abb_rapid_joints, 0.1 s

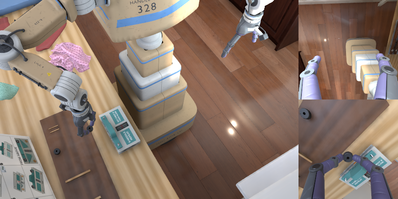R joints 99 73 -116 115 -71 -6 3, 292 -439 804, 0 1 -100, -61 79 0, 19, tips 0 -19 145, 0 17 146. L joints 127 25 -115 114 -68 25 -93, 357 200 972, 0 0 -100, 0 -100 0, 126, tips 0 75 146, 0 -74 147. Torso joints 462. Base. Camera 797 -447 1778, -44 24 -86, 50 87 -1
T_ROB_R: MoveAbsJ [98.5,73.1,-115.5,115.2,-71.4,-6.3,2.9], vmax, fine, tool0;
T_ROB_R: g_MoveTo 19.4;
T_ROB_R: Set_thumb [0.0,-18.9,145.3];
T_ROB_R: Set_index [0.0,17.1,145.9];
T_ROB_L: MoveAbsJ [127.4,25.0,-115.4,114.3,-68.4,25.4,-93.1], vmax, fine, tool0;
T_ROB_L: g_MoveTo 126.1;
T_ROB_L: Set_thumb [0.0,74.6,146.0];
T_ROB_L: Set_index [0.0,-74.0,146.6];
Set_torso [462.1];
Set_base [0.0,0.0,0.0];

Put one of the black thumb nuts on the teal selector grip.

T_ROB_R: MoveAbsJ [99.0,63.5,-113.1,108.1,-72.7,-2.0,0.4], vmax, fine, tool0;
T_ROB_R: g_MoveTo 4.8;
T_ROB_R: Set_thumb [0.0,-8.8,141.9];
T_ROB_R: Set_index [0.0,3.4,140.8];
T_ROB_L: MoveAbsJ [127.4,25.1,-115.3,114.4,-68.4,25.4,-92.9], vmax, fine, tool0;
